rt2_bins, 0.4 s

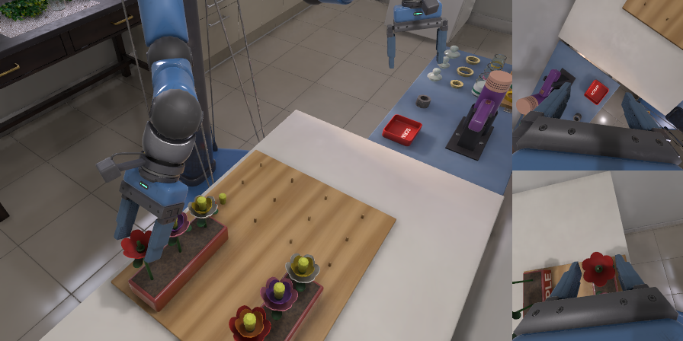R 437 -660 177, -1 -56 -83, -100 1 0, 63. L 632 42 253, 29 -10 -95, -89 -40 -23, 94. Base. Camera 806 -846 711, -41 58 -71, 81 58 0

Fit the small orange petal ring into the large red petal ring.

0 126 133 146 128 128 131 119 128 128 128 128 128 128 0 128 128 128
